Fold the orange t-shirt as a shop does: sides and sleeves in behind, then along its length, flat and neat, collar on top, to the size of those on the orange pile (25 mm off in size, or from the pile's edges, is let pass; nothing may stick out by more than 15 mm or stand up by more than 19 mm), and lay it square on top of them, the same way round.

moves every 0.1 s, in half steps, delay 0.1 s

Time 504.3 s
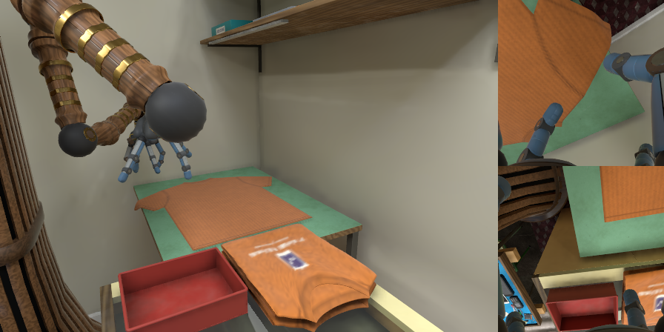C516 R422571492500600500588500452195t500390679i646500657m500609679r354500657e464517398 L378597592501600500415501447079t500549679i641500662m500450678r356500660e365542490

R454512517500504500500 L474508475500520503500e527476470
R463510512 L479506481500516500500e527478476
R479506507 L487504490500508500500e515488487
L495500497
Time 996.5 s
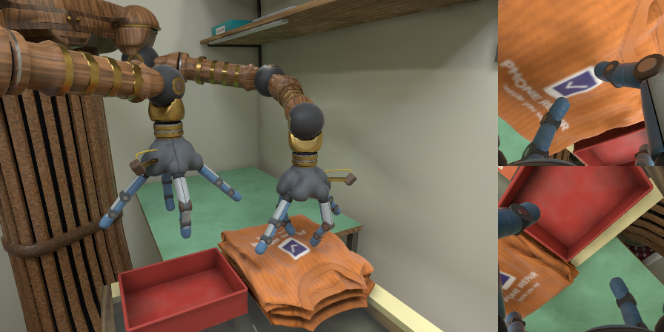C516 R457574412500600500457500590129t500425679i646500658m500574679r354500657e395486331 L529596427499600499565500424051t500536679i646500657m500465679r356500659e516504530

L486508501500506500500
L486508501500506500500
L486506501
L487504500500504500500
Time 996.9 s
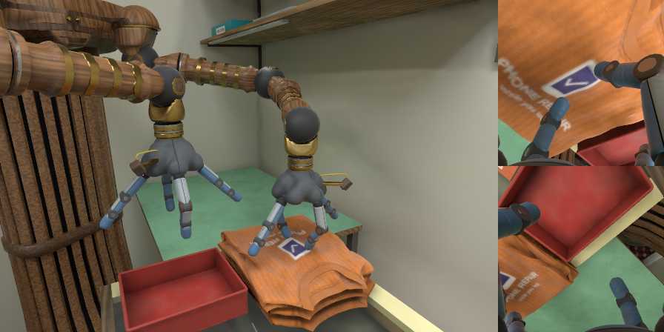C516 R457574412500600500457500590129t500425679i646500658m500574679r354500657e395486331 L526597427498600499562501421051t500536679i646500657m500465679r356500659e515505530

hold
hold
hold
L497506503
L497512503
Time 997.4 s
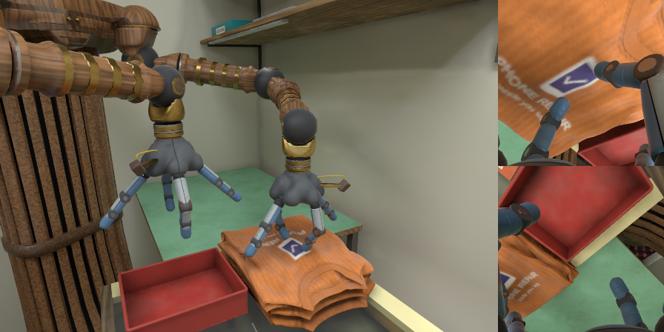C516 R457574412500600500457500590129t500425679i646500658m500574679r354500657e395486331 L525598427498600499561500420051t500536679i646500657m500465679r356500659e515506530

L497518503
L497520500
L497522500
L497520500
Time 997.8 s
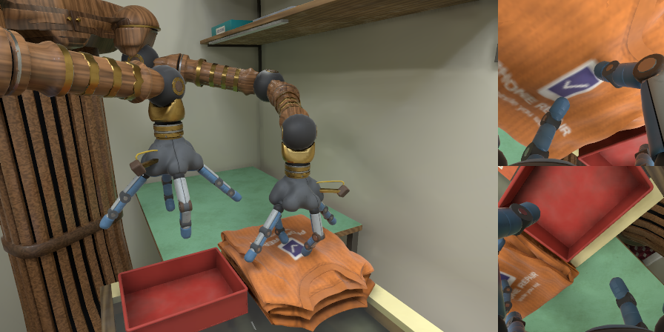C516 R457574412500600500457500590129t500425679i646500658m500574679r354500657e395486331 L525602427498600499561501421051t500536679i646500657m500465679r356500659e515509529

L497518503
L497514503
L498508501
hold
